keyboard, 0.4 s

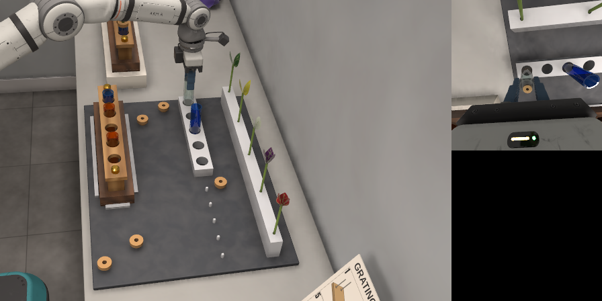R -8 1036 1311, 0 100 0, 20 0 -98, 29. Base. Camera 1154, 7 70 71, 100 -9 0

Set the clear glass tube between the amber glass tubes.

> r21 s1 x6
